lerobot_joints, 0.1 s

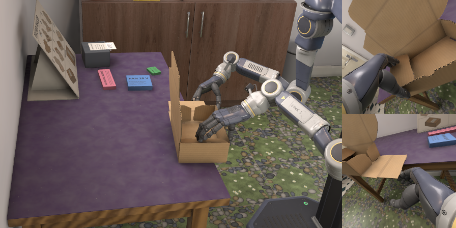R joints 72 6 -33 93 61 -84 -14, 433 -256 -23, 8 76 -64, 99 -10 0, 60, tips 15 9 124, 21 84 125, 4 84 126, -13 85 121, -28 87 109. L joints 39 56 -92 109 6 -80 66, 525 96 67, 30 6 -95, -95 3 -30, 94, tips 15 8 124, 21 -101 126, 5 -102 126, -12 -102 121, -28 -100 105. Torso joints 498. Base. Camera 968 1250 876, -21 -83 -51, -98 21 7
{"right_j1.pos": 72.2, "right_j2.pos": 5.7, "right_j3.pos": -32.7, "right_j4.pos": 93.2, "right_j5.pos": 60.8, "right_j6.pos": -84.4, "right_j7.pos": -14.4, "right_grip.pos": 62, "right_thumb_x.pos": 14.8, "right_thumb_y.pos": 9.2, "right_thumb_z.pos": 124.3, "right_index_x.pos": 21.1, "right_index_y.pos": 84.2, "right_index_z.pos": 125.2, "right_middle_x.pos": 4.4, "right_middle_y.pos": 84.1, "right_middle_z.pos": 125.6, "right_ring_x.pos": -12.8, "right_ring_y.pos": 84.7, "right_ring_z.pos": 121.3, "right_little_x.pos": -27.8, "right_little_y.pos": 86.5, "right_little_z.pos": 109.5, "left_j1.pos": 39.1, "left_j2.pos": 56.1, "left_j3.pos": -91.6, "left_j4.pos": 109.5, "left_j5.pos": 6.2, "left_j6.pos": -79.6, "left_j7.pos": 66.1, "left_grip.pos": 98, "left_thumb_x.pos": 15.3, "left_thumb_y.pos": 7.8, "left_thumb_z.pos": 124.1, "left_index_x.pos": 21.4, "left_index_y.pos": -101.3, "left_index_z.pos": 125.7, "left_middle_x.pos": 4.5, "left_middle_y.pos": -101.9, "left_middle_z.pos": 125.6, "left_ring_x.pos": -12.4, "left_ring_y.pos": -102.5, "left_ring_z.pos": 121.4, "left_little_x.pos": -27.7, "left_little_y.pos": -100.0, "left_little_z.pos": 104.7, "t1.pos": 498.0, "forward.pos": 0.0, "left.pos": 0.0, "turn_left.pos": 0.0}

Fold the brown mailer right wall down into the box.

{"right_j1.pos": 71.0, "right_j2.pos": 6.1, "right_j3.pos": -33.0, "right_j4.pos": 96.6, "right_j5.pos": 60.7, "right_j6.pos": -85.3, "right_j7.pos": -10.7, "right_grip.pos": 62, "right_thumb_x.pos": 14.9, "right_thumb_y.pos": 9.5, "right_thumb_z.pos": 124.5, "right_index_x.pos": 20.9, "right_index_y.pos": 83.8, "right_index_z.pos": 125.5, "right_middle_x.pos": 4.4, "right_middle_y.pos": 84.3, "right_middle_z.pos": 125.6, "right_ring_x.pos": -12.7, "right_ring_y.pos": 83.9, "right_ring_z.pos": 121.7, "right_little_x.pos": -27.8, "right_little_y.pos": 86.5, "right_little_z.pos": 109.5, "left_j1.pos": 39.2, "left_j2.pos": 56.0, "left_j3.pos": -91.1, "left_j4.pos": 108.1, "left_j5.pos": 8.8, "left_j6.pos": -79.3, "left_j7.pos": 65.5, "left_grip.pos": 97, "left_thumb_x.pos": 15.5, "left_thumb_y.pos": 7.8, "left_thumb_z.pos": 124.1, "left_index_x.pos": 21.3, "left_index_y.pos": -101.5, "left_index_z.pos": 125.8, "left_middle_x.pos": 3.9, "left_middle_y.pos": -99.8, "left_middle_z.pos": 125.9, "left_ring_x.pos": -13.3, "left_ring_y.pos": -91.4, "left_ring_z.pos": 124.4, "left_little_x.pos": -27.8, "left_little_y.pos": -100.8, "left_little_z.pos": 103.8, "t1.pos": 497.5, "forward.pos": 0.0, "left.pos": 0.1, "turn_left.pos": 0.0}
